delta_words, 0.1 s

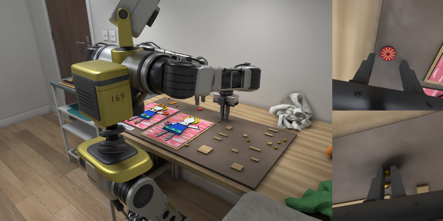R 270 524 1105, 0 100 0, 75 0 -66, 12. L 169 496 1254, 1 100 0, -66 1 -75, 46. Base. Camera 555, -1 40 92, 100 3 0

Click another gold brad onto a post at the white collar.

R left 9 up 22 near 3 close 12 L right 0 B500500500
